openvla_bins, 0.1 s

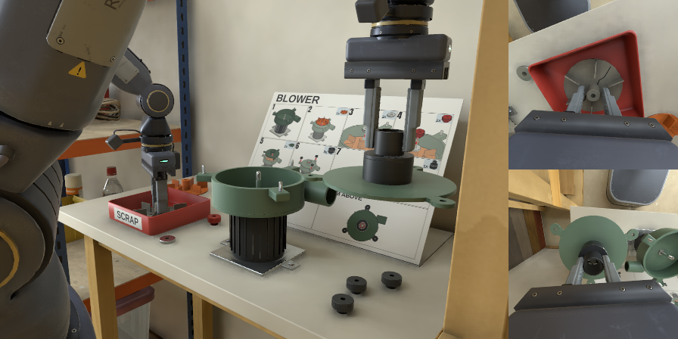R 168 -37 504, -1 97 23, -85 -13 52, 35. L -205 76 883, -1 97 23, -44 -21 87, 33. Base. Camera 304, 0 -97 -23

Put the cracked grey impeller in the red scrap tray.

128 128 128 128 128 128 58 128 128 128 128 128 128 84 128 128 128
